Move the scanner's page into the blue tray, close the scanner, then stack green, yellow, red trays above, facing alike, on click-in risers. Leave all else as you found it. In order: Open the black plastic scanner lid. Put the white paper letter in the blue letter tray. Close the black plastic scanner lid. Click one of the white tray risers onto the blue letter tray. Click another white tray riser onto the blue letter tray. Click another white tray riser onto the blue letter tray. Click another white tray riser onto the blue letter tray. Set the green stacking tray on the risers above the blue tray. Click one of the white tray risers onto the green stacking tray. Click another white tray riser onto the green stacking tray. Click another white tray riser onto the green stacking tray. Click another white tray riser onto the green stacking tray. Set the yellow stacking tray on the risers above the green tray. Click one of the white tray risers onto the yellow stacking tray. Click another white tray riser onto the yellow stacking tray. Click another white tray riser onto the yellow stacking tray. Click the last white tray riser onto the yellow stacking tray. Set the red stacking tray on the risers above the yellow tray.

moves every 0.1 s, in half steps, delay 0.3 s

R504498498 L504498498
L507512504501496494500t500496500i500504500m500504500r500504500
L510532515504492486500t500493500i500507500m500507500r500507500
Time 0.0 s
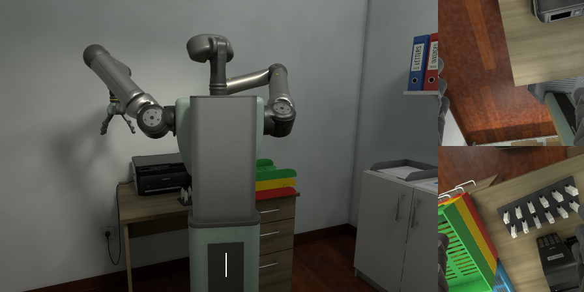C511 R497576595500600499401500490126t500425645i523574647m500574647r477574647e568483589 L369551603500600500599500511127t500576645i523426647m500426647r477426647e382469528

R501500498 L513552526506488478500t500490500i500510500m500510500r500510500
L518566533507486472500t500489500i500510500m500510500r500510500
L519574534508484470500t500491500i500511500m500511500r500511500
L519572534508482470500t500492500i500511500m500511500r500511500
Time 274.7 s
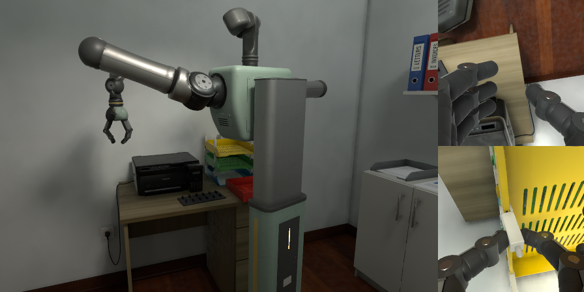C511 R553579699473590534407486466006t500491642i523577645m500514646r477577645e633500638 L388554551500600500401500489029t500524645i523478646m500478647r477477646e402472481

hold
R506524497497500498500t500515493m500471486
R506516497498500499500t500499500m500499500
R504506498m500499500
R501500498500500500500t500499500m500499500
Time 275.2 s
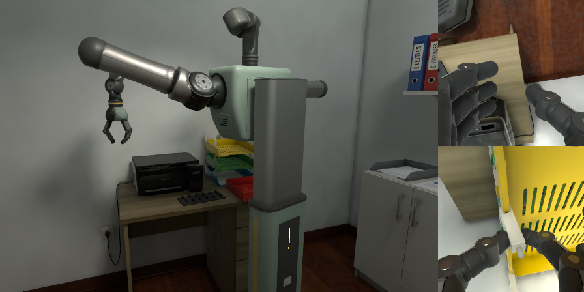C511 R553580699473590535407485465006t500491641i523577645m500515646r477577645e634500638 L388554550500600500401500489029t500524645i523478646m500478647r477477646e402472481

R498492499t500499500m500499499
Rt500498500i500502499m500500499r500502499
R499494497501502494500t500494501i500503499m500503499r500503499
R498494499500504488500t500489502i500514493m500505499r500514493
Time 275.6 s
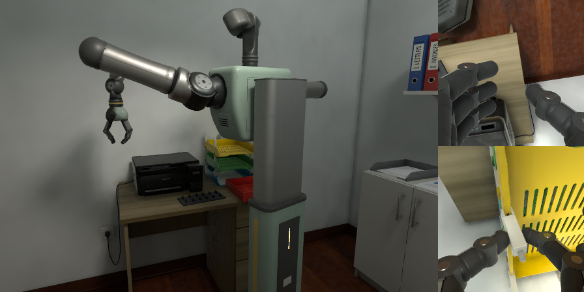C511 R553580700473590534407485465010t500490642i523577645m500517647r477577645e634501637 L388554551500600499401500489029t500524645i523478646m500478647r477477646e402472481

R496496500501504487500t500489503i500517491m500504500r500517491e467476525
R496498500501504487500t500493502i500516490m500502500r500516490
R498496499501504487500i500511492r500511492
R501496498501502487500t500498501i500505496
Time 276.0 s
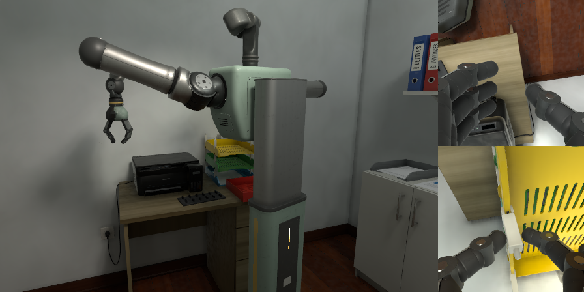C511 R553579699477591535406489466018t500485642i523582643m500520646r477582643e632500639 L388554551500600500401500489029t500524645i523478646m500478647r477477646e402472480

R501496498501502491500
Ri500504497r500504496
Ri500504496
Rr500503497
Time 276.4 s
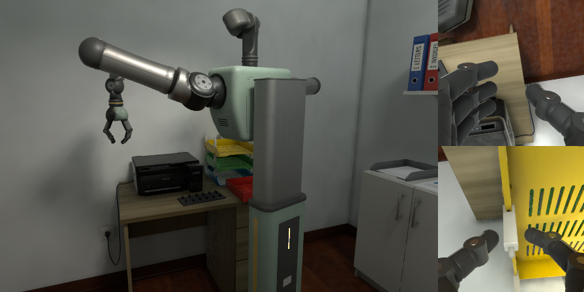C511 R552579700487592536405498469026t500478644i523597634m500522646r477598633e626495643 L388554551500600500401500489029t500524645i523478646m500478647r477477646e402472480

Ri500504496
Rt500502500i500503497m500499500
Rt500505500m500495500
Rt500505500
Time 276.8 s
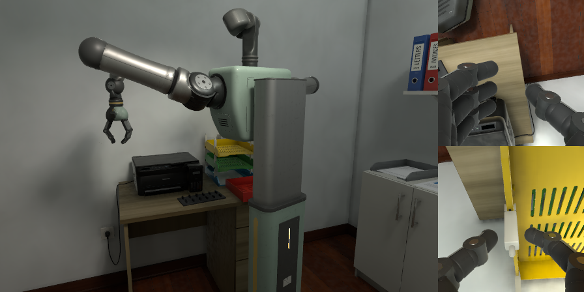C511 R552579700488593536405500469027t500477645i523599632m500522646r477599632e625495644 L388554551500600500401500489029t500524645i523478646m500478647r477477646e402472480

Rt500505500m500495500r500503497
Rt500505500m500495500
Rt500505500m500495500
Rt500505500m500495500
Rt500505500m500495500
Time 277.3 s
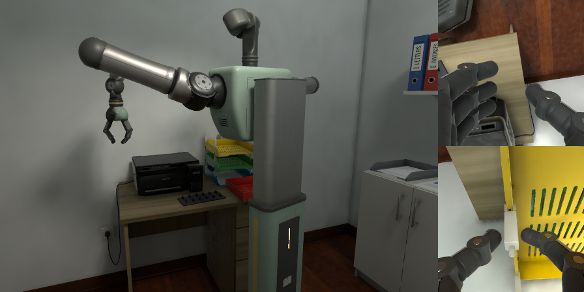C511 R552579700488593536405500469019t500481645i523599633m500518646r477600632e625495644 L388554551500600500401500489029t500524645i523478646m500478647r477477646e402472480

Rt500507497m500490496r500503497
Rt500519490i500501499m500471483r500501499
Rt500530481i500498502m500456467r500498502
Rt500532479i500495504m500454464r500495504
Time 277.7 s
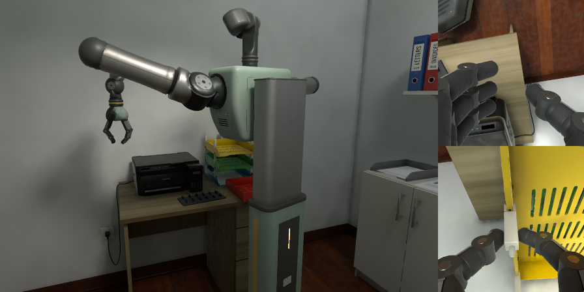C511 R552579700488593536405500469011t500485645i523598633m500514647r477599633e625495644 L388554551500600500401500489029t500524645i523478646m500478647r477477646e402472480

Ri500495504m500454464r500495504
R501490498i500495504r500494504
R502484497i500496503
R503486495t500530481i500497502r500497502
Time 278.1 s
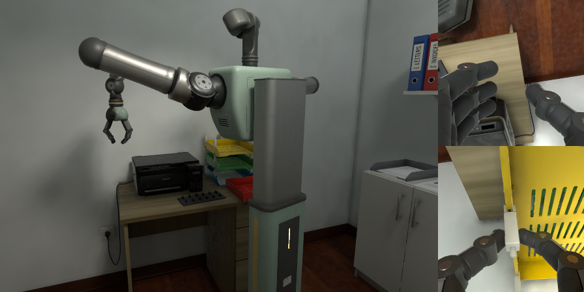C511 R552579700488593536405500469007t500488644i523595636m500512646r477595636e625495644 L388554551500600500401500489029t500524645i523478646m500478647r477477646e402472480

R504496493r500495503
R504506493
R503514495i500498501
R502518497r500497502
